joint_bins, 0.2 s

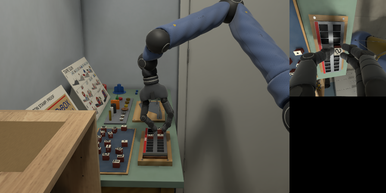R joints 3 128 -4 119 -71 44 -32, 477 -563 84, -13 15 -98, -89 42 18, 17, tips 0 -20 176, 15 20 178, -15 18 178. Torso joints 382. Base. Camera 875 383 523, -32 -90 -29, -94 34 -1

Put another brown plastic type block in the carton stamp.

127 126 128 129 129 125 129 3 128 128 128 128 128 128 128 128 128 128 128 128 128
